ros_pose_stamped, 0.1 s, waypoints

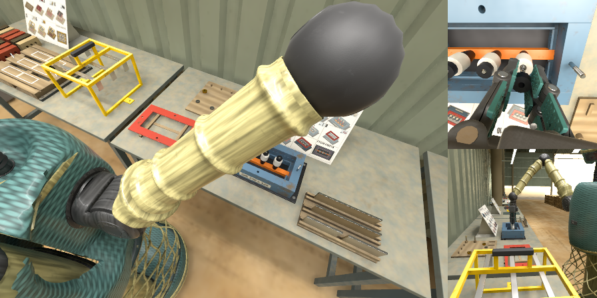R 508 -514 151, 0 0 -100, 49 87 0, 21. Base. Camera -53 -471 863, 57 9 -82, 23 -97 5
pose: {position: {x: 0.5079, y: -0.5139, z: 0.1515}, orientation: {x: 0.256, y: 0.967, z: -0.001, w: 0.001}}
gripper: {position: 0.0206}
base: {forward: 0.0000, left: 0.0000, turn_left: 0.000}

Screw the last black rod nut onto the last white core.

pose: {position: {x: 0.5076, y: -0.5141, z: 0.1383}, orientation: {x: 0.259, y: 0.966, z: 0.001, w: -0.001}}
gripper: {position: 0.0000}
base: {forward: 0.0000, left: 0.0001, turn_left: 0.000}
